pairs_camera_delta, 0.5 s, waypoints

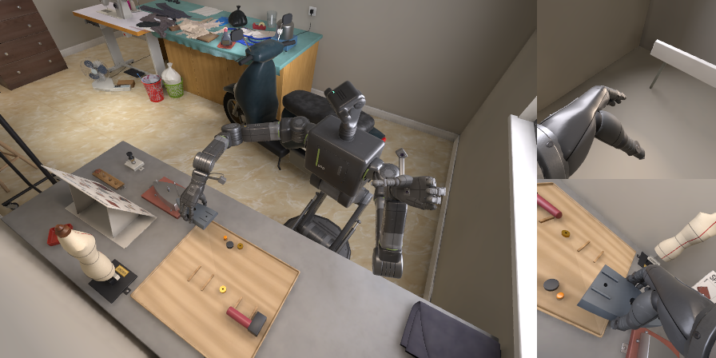R -300 138 1115, -3 68 73, -52 62 -59, 79, tips 15 0 125, 21 96 127, 4 93 125, -12 93 122, -27 91 108. L 290 12 576, -79 -3 -61, -61 -3 79, 96, tips 15 12 123, 21 -106 124, 4 -106 125, -13 -107 122, -28 -104 102. Base. Camera 1088, 3 -67 -74

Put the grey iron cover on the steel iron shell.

R: position x=-129 y=-150 z=+41 rotation rx=+0.2 ry=+0.0 rz=+0.1 grip=-15 thumb thumb_x=+3 thumb_y=+38 thumb_z=-3 index index_x=-1 index_y=-16 index_z=+2 middle middle_x=+0 middle_y=-11 middle_z=-1 ring ring_x=+0 ring_y=+0 ring_z=+0 little little_x=+0 little_y=+2 little_z=-1 | L: position x=+0 y=+0 z=+0 | base forward=+0 left=+0 turn_left=+0.0
